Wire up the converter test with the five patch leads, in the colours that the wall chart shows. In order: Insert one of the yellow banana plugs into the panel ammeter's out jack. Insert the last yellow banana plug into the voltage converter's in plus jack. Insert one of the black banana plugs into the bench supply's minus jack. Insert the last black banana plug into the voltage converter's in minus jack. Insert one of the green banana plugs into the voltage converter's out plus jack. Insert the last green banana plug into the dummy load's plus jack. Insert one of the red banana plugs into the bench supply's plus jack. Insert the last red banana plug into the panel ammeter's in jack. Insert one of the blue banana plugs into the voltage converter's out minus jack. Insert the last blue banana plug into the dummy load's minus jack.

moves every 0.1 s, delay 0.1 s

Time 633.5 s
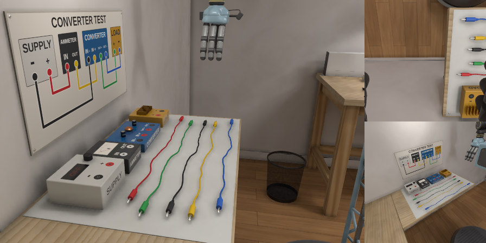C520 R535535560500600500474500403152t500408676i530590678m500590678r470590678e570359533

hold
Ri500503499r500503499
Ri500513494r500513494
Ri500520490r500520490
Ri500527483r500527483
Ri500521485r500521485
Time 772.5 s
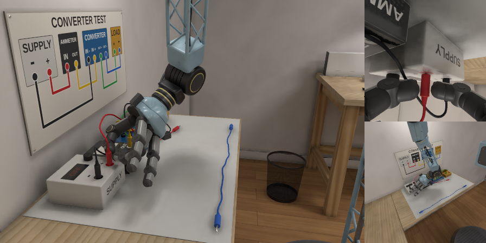C520 R460577411436559451562502422014t500480658i530623658m500518660r470622659e516430401

hold
Rr500501499
R499499499
R497498497
R495496496
R494496495t500501500
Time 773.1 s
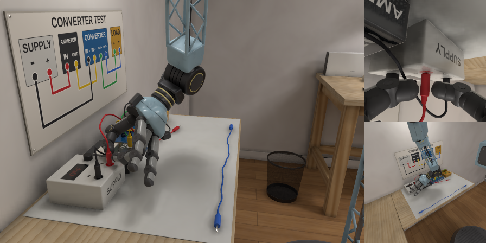C520 R460577410436559451562502422015t500480658i530625657m500518660r470624657e516430401

R495497496
hold
hold
Rt500501500m500498500
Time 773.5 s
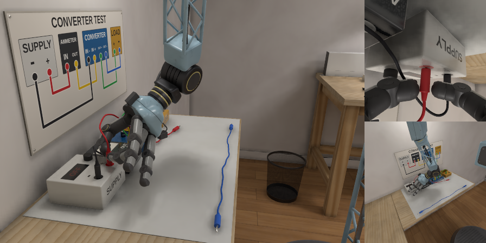C520 R458576408436559451562502422014t500480658i530625657m500518660r470625657e517428401

Rt500505500m500495500
Rm500495500
Rt500499500m500498500
R500501500t500506497i500498501m500488494r500497503
Rt500513492i500495504m500478486r500493506
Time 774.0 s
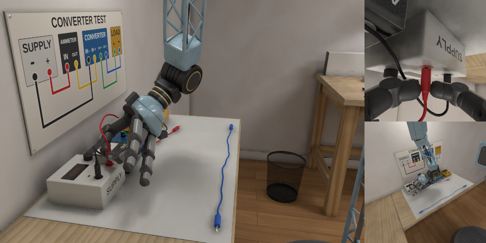C520 R458576409436559451562502422010t500482658i530625657m500516661r470625657e517428401

Rt500518489i500493506m500471480r500493506
Rt500518489i500492506r500492506
Ri500492506r500492506
Ri500492506r500492506
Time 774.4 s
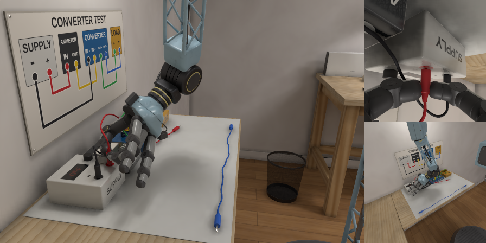C520 R458576408436559451562502422006t500484657i530616664m500513660r470616664e517429401

R500501501i500492505r500492505
R500503501i500492505r500492505
R500504501i500492505r500492505
R500505501i500492505r500492505
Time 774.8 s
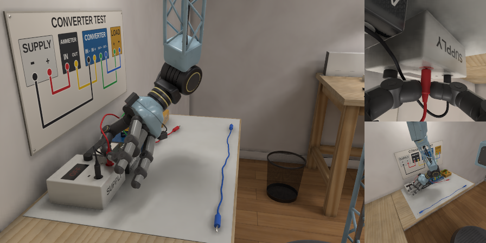C520 R458576408436559450562502422006t500485656i530606670m500513659r470606671e517429401

R500507500i500492504r500493504
R500508500
R500508501
R501509501t500516491i500497501
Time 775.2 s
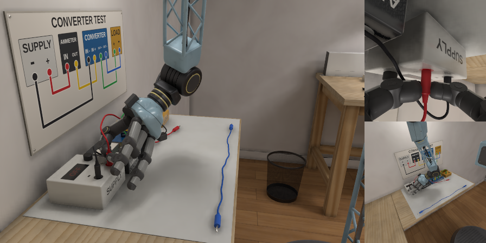C520 R457577408436559450562502422005t500485656i530597675m500514659r470598675e517430401

R501510501
R501510501
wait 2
R501505501
R500501501t500516492m500473483
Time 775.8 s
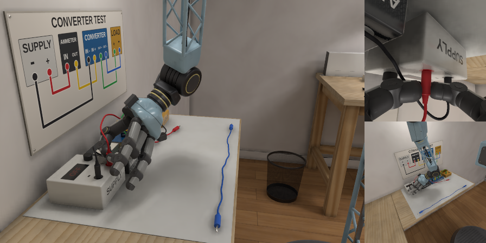C520 R457577408436559450562502422005t500485655i530595676m500514659r470598675e517430401

R500501501t500511495i500508496m500480488r500506496
Rt500500499i500520489m500494497r500518488
R500501500t500493502i500522487m500505501r500520487
Rt500492502i500519487m500507501r500519487
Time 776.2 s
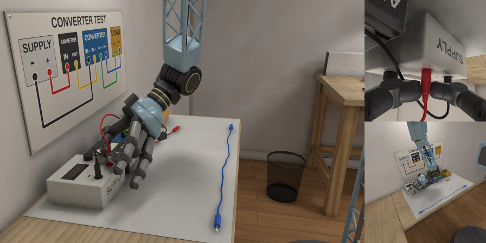C520 R457577408436559451562502422008t500483656i530609669m500515659r470609668e517429401

Rt500493502i500512490m500507501r500511491
Rt500496501i500507494r500506495
Rt500499500m500501500
R501500501m500499500
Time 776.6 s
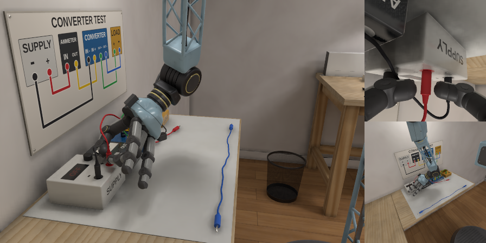C520 R457577408436559451562502422022t500477658i530624658m500522660r470624657e517430401

R506498505
R513494509
R523490512501500497500
R532488512503499494500
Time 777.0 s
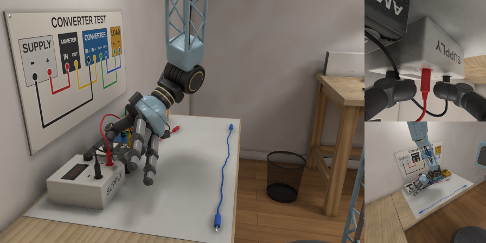C520 R461576411436559451562502422021t500477658i530625657m500521660r470625657e516429401

R542486508508498488500e513467484
R549486504512497482500e520455478
R552484505514499478500e524446479
R551485512515502477500
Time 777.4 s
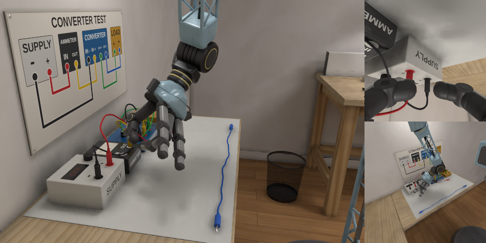C520 R478571413450575457564499423020t500477658i530625657m500520660r470625657e521417396

R544484525517504477500
R536484536517506478500
R528484545517510479500
R523486548517513481500
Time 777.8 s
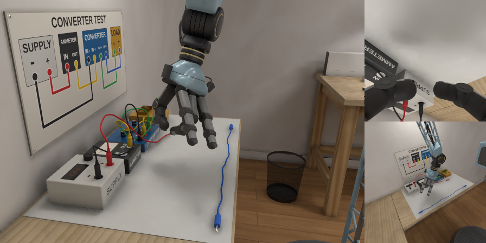C520 R495565424472593477558498419020t500477658i530625657m500520660r470625657e528397394

R516488544515514485500
R511490539512513488500e492474541
R508492535510512490500e491479543
R505494531509511492500e492485537
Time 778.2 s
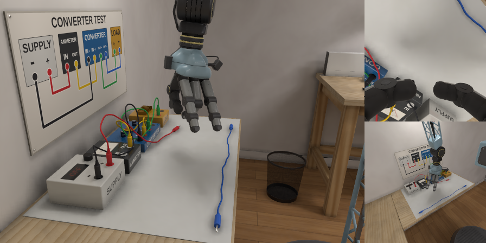C520 R502561441489599498543503410020t500477658i530625657m500520660r470625657e527384407

R503496527507510494500e493491529
R501497523506509495500e496497513
R502498522505509496500e500505492
R502498523506509496500e505513471
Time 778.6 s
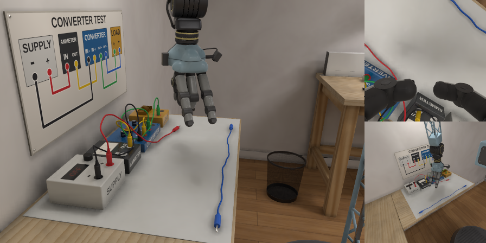C520 R504559451496600507532508406020t500477658i530625657m500520660r470625657e525380418

R502497528507512495500e507523456
R500497537508515494500
R499497546509519493500
R495498552510522493500
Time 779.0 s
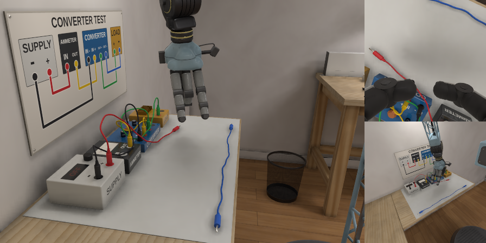C520 R504558462505599515517514403020t500477658i530625657m500520660r470625657e526387405

R493499555511524493500
R490500557511525494500
R488502557511522494500
R486504556512514493500
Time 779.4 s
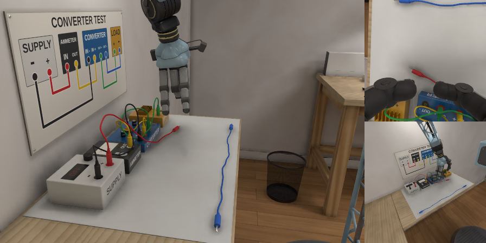C520 R502557484520595524488527404020t500477658i530625657m500520660r470625657e523408396

R486507554512502492500e487553507
R485509553510488493500e489539511
R485513552507478496500e489523517
R485517552505473499500
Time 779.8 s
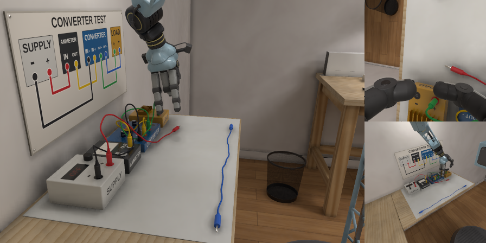C520 R496560509531587538490543410020t500477658i530625657m500520660r470625657e517428400

R487521547503473501500
R489525537502476501500
R491526526501480502500
R495525516501486502500
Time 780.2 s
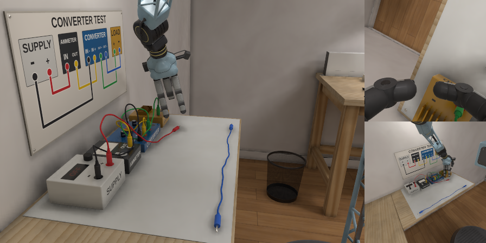C520 R491569526517585549520546414020t500477658i530625657m500520660r470625657e512432411

R497520508501492502500
R499516502500496501500
R499509500
R500504501
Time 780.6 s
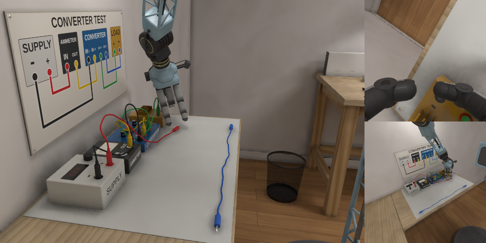C520 R489576530510585552528547416020t500477658i530625657m500520660r470625657e509435417

hold
hold
R500500499
hold
R500503500
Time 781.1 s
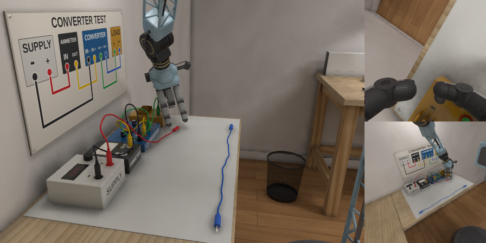C520 R489577530510585551528547416020t500477658i530625657m500520660r470625657e509435419

R500507500
R500509500
R500507500
R503504499
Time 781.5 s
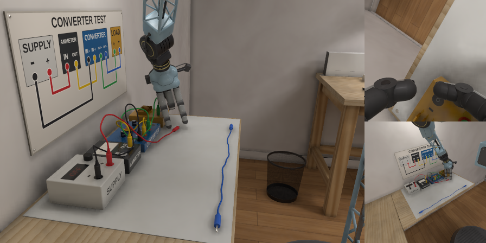C520 R489579530510585551528547416020t500477658i530625657m500520660r470625657e509437419

R508502498
R516501496
R524500495e499485504
R529500493e499482506
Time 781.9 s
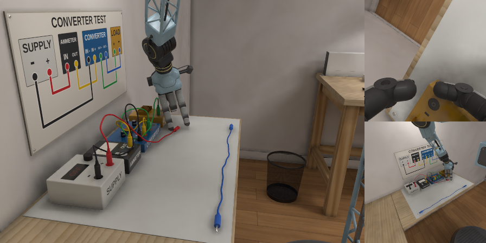C520 R492580529510585551528547416020t500477658i530625657m500520660r470625657e509436419

R529500492r500501499e498480509
R530501490r500500499
R528499490r500501499
R524501491r500501500
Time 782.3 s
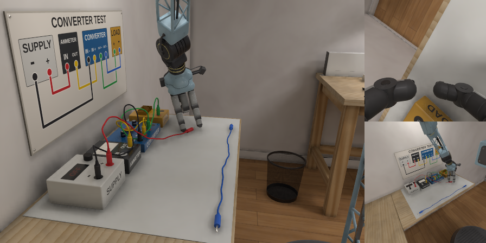C520 R503580526510585551527547416020t500477658i530625657m500520660r470625657e508428422

R515499495
R506496498r500499501
R500491501
R494481503500500499500
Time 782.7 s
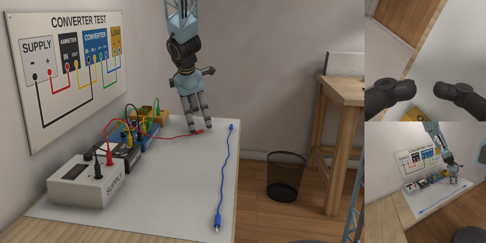C520 R510580523510585551528547416020t500477658i530625657m500520660r470625657e508424425

R491473505
R488463503498500496500e509485479
R487456498496499491500e512487471
R489465480494499486500e514501462
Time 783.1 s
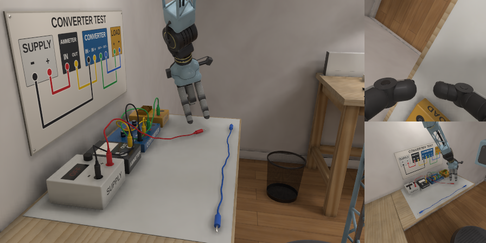C520 R507570525511586551529546416020t500477658i530625657m500520660r470624658e510419421

R496484461492498481500
R502507450490498478500
R504520450489498477500
R504531455488497478500
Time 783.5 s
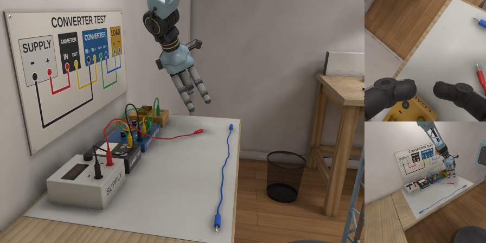C520 R505562512529586542540528413020t500477658i530625657m500520660r470624658e515421407

R504538460487496479500
R504540469487494482500e491535516
R503540478488493486500
R502534487491493491500
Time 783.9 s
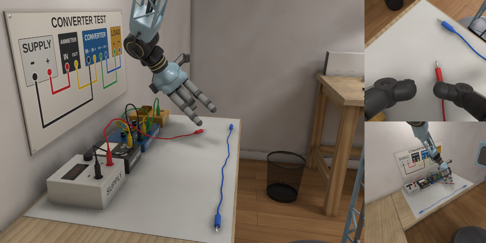C520 R507573497549581531548505413020t500477658i530625657m500520660r470624658e513435407

R502528492494494495500
R501519497496496498500e501519500
R500513499e503518495
R500507500
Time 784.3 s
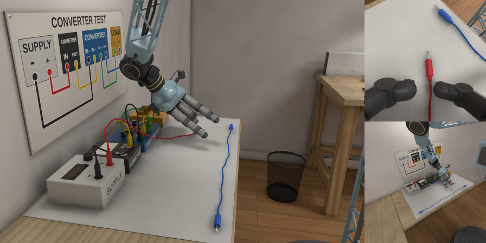C520 R508587492556578528556489418020t500477658i530625657m500520660r470624658e512445410

hold
hold
hold
R505499501500497500500
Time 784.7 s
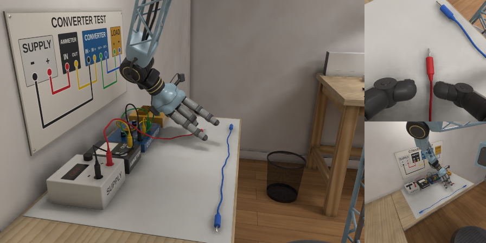C520 R508588491556578527556488418020t500477658i530625657m500520660r470624658e513448409

R510499501500495500500
R514501500500494500500
R513504500500494500500
R510505500500495500500
